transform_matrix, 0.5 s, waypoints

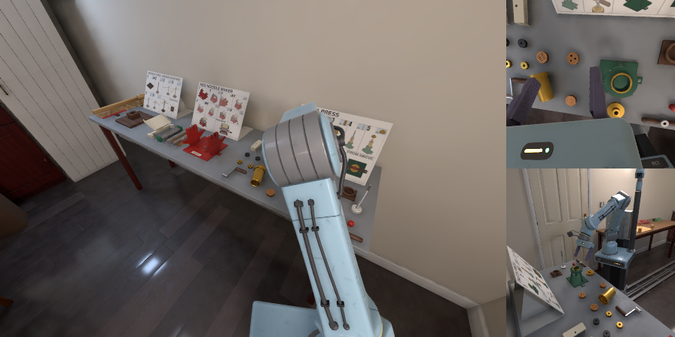R 666 50 221, 60 -11 -79, -17 -98 0, 72. Base. Camera 24 195 641, 75 9 -65, 12 -99 0
matrix: 0.778 -0.173 0.604 0.666 -0.137 -0.985 -0.106 0.050 0.613 0.000 -0.790 0.221; gripper: 0.072
base: 0.000 0.000 0.000

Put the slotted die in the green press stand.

matrix: 0.866 -0.096 0.491 0.712 -0.083 -0.995 -0.048 0.119 0.493 0.001 -0.870 0.163; gripper: 0.056
